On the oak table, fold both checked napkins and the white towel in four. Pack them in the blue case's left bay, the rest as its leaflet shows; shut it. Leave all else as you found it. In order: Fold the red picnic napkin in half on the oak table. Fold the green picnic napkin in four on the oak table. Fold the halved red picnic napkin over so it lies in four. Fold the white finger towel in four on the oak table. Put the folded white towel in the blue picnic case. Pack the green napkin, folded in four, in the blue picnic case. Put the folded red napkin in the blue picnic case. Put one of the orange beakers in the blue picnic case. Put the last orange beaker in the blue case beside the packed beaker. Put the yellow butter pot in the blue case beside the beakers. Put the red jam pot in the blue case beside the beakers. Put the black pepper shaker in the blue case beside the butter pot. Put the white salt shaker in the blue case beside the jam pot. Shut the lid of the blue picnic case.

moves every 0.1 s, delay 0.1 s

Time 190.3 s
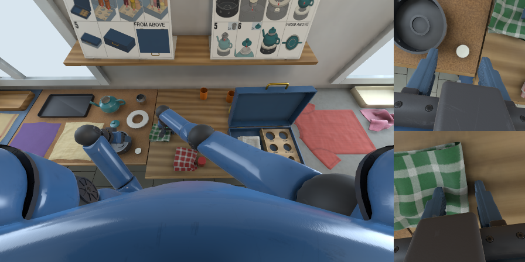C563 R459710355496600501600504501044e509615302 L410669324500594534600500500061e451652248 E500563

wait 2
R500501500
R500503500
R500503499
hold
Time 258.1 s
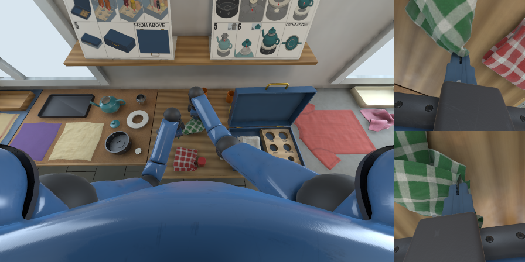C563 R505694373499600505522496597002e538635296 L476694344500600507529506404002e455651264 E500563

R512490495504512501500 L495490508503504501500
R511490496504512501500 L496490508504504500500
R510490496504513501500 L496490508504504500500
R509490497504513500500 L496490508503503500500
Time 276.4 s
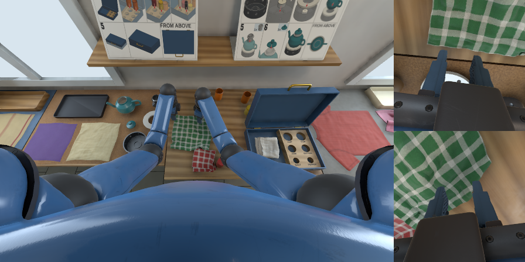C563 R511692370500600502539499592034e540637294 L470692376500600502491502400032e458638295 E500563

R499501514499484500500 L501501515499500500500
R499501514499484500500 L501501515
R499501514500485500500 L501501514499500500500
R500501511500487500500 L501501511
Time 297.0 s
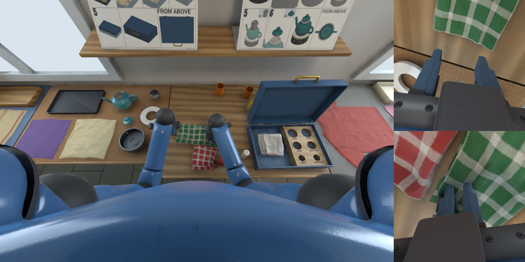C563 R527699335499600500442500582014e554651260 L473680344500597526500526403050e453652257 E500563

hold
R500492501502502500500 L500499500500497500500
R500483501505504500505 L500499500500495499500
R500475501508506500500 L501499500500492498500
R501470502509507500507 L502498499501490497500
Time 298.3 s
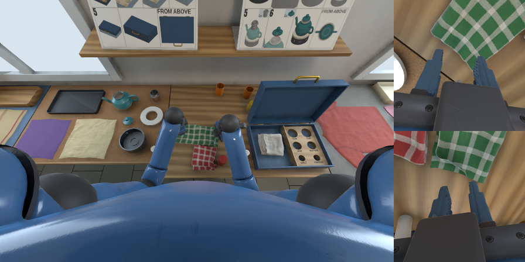C563 R538676335499596527467474591029e558652248 L484679344500597524549521415047e456651261 E500563

R527490496504507501500 L528499498498484496500
R526491496505507502500 L529499498498484496500
R525493497505507502500 L528499499499485496500
R523495497505507501505 L527500498499485496497
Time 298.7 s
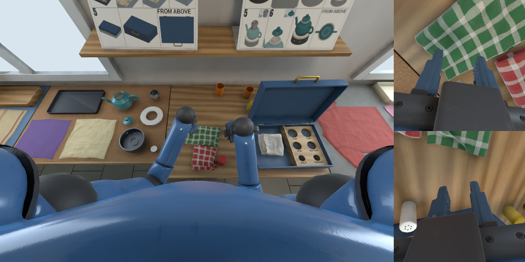C563 R550672333500594534478467592032e559652242 L496679343499598522569516429047e461650265 E500563

R520496497504506501500 L526500498498485497500
R518497498503505502500 L525500498497485497500
R516498498502505502500 L524502499497485497500
R515498498501505501503 L524504499497485498500
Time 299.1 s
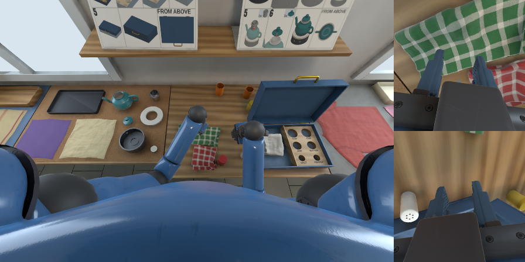C563 R558671332500592538486462592037e559652238 L508679343499598518584511447044e466648270 E500563

R514498498501504501500 L525506498496485498500
R514499497501504502500 L525506498496485497500
R513499497502504502500 L525508498496485497497
R512498497502504501504 L525509498496485498500
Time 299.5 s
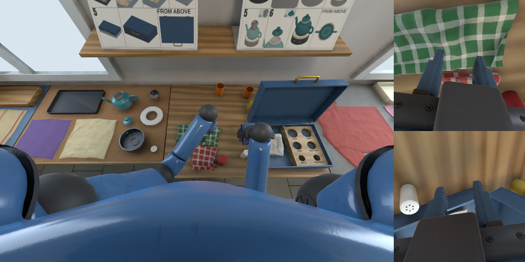C563 R565670331500591540494460591044e558651236 L520683342499599511595505470044e472646274 E500563

R512499498501504501500 L526509498496485498500
R511500498501504502500 L525510498497485498500
R508500499501503501500 L520509499497488498500
R506499499501502501500 L514506499498492498500
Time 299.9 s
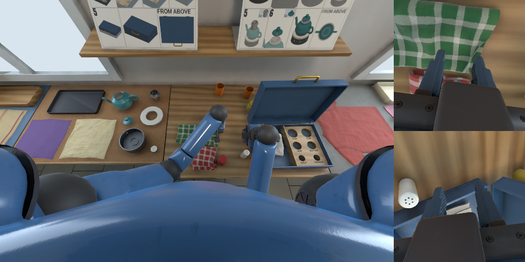C563 R569670330500591542499458591044e556651235 L530687341499600506599501489041e478643278 E500563

L508502499499496499500
hold
hold
hold
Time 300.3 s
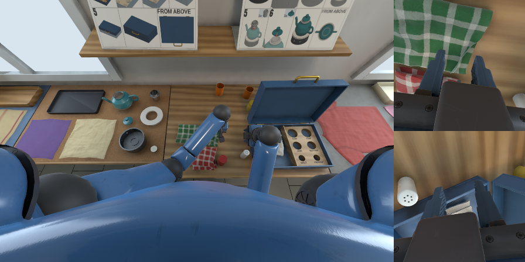C563 R570670330500591542500458591044e556651235 L531687341500600505600501491041e479642279 E500563

hold
L495500499500503499495
L491501497499507499486
L487502495498511499500
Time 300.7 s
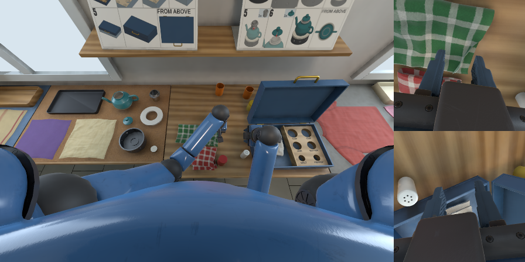C563 R569670330500591542500458591044e556651234 L529688340501600505599500486041e477643278 E500563

L485502494498513499477
L485504495498515500500
L489505496497515500488
L493507497497512499500
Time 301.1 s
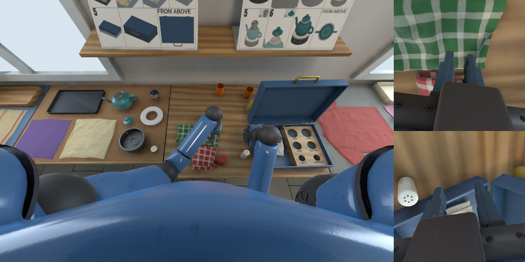C563 R570670330500591542500458591044e556651235 L523690338503600500593498463014e473645276 E500563

L497509499499508499500
L499514500500504500500
L500518500
L500518500
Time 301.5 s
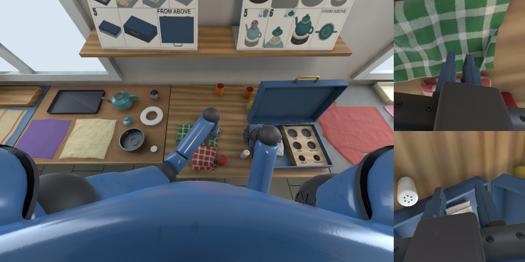C563 R570670330500591542500458591044e556651235 L522696338503600499591497458014e472645275 E500563

L500514500500500500500
L500507500
hold
hold
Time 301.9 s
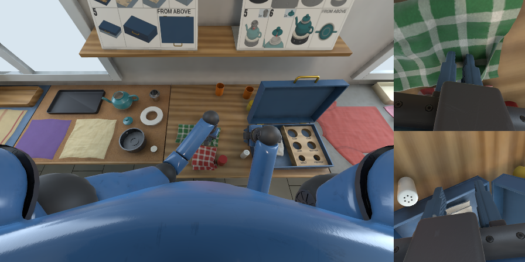C563 R570670330500591542500458591044e556651235 L522699338503600499591497458014e472645275 E500563

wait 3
L500501500
hold
L500501500
L500501500
hold
L500502500500500500506
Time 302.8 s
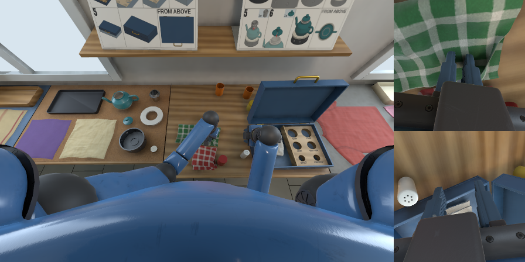C563 R570670330500591542500458591044e556651235 L522700338503600499591497458014e472645275 E500563

L501502499
L502502498500500500512
L503502498
R500500500 L503502499500500500506
L503502499
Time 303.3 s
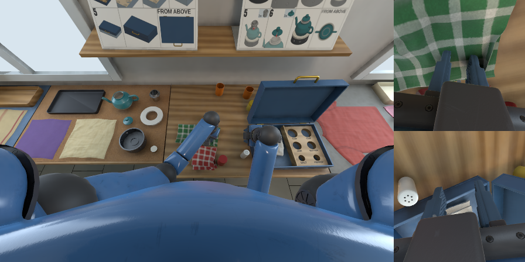C563 R570670330500591542500458591044e556651235 L524700337503600499591498458031e473645275 E500563

L503502498500500500506
L504502498
L503502499499500499506
L503502498
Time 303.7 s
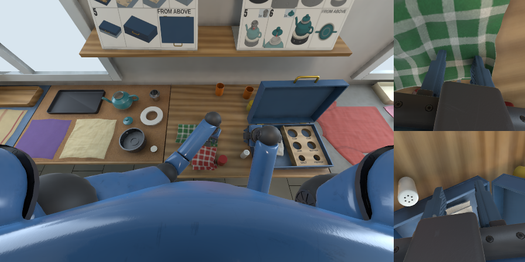C563 R570670330500591542500458591044e556651235 L525700337502600500591498458043e473645275 E500563

L503502498500500500506
L504502498
L503502498500500499506
L503502498
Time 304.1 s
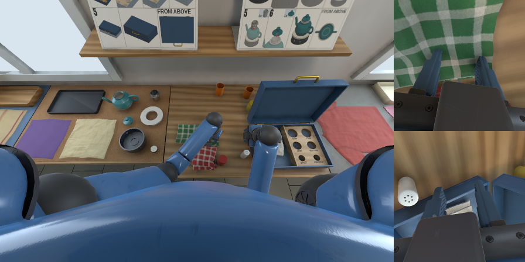C563 R570670330500591542500458591044e556651235 L526699336502600500591498458056e474645275 E500563

L503503498499500500506
L503503498
L503502498500500499506
L503502498
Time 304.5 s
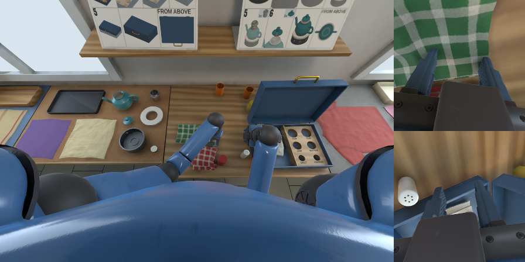C563 R570670330500591542500458591044e556651235 L528699336502600499591498458068e475645275 E500563

L503503499499500499497
L503503499499500500500
L502502499500500500500
L501502499500500500509
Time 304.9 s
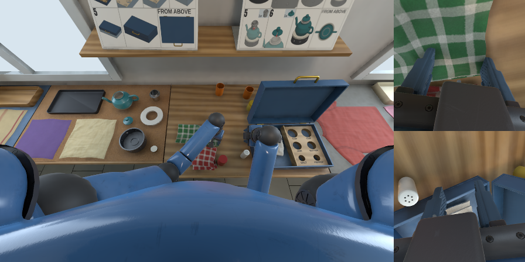C563 R570670330500591542500458591044e556651235 L529700335501600500591499458068e475644276 E500563

L500502499500500501500
L500503499
L500502499500500501500
hold
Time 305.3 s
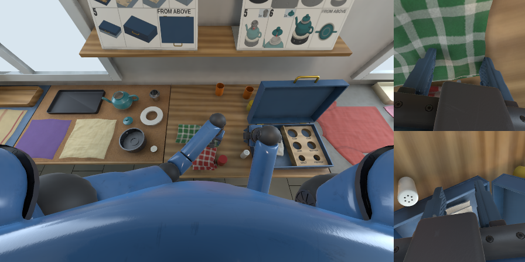C563 R570670330500591542500458591044e556651235 L529700335500600500591500458067e476644276 E500563

hold
L500503500
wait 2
L499498499
L499493499500500500497
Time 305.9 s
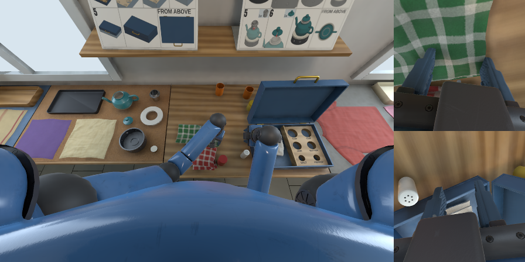C563 R570670330500591542500458591044e556651235 L529700335500600500591500458067e476644276 E500563

L500490501501498500500
L501490502500496500490
L503493503500491499489
L504497506500486498481
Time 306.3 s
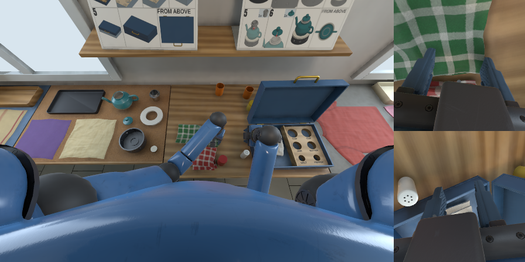C563 R570670330500591542500458591044e556651235 L529696336500600500594500465057e476644276 E500563

L507499509499484497500
L509499511499484497495
L508499510500487498500
L507499508500491498500
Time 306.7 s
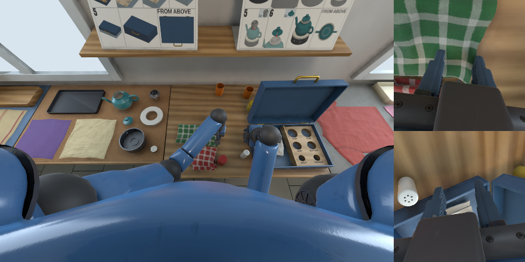C563 R570670330500591542500458591044e556651234 L532695339504600500599496485041e478642279 E500563

L504499505500495499500
L501500501
hold
hold
